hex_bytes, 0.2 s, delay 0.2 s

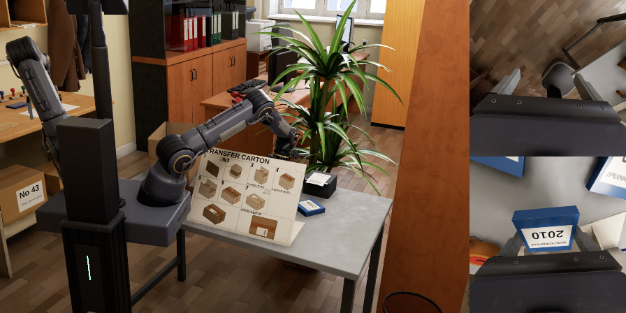R 170 850 1790, -25 94 -23, 68 0 -73, 93. L -778 599 1914, 0 100 0, 95 0 31, 104. Base. Camera 932, 1 37 93, 100 -2 0

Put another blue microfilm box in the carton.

71765D6C07BF80876E2F98008008008008008000EB800800800
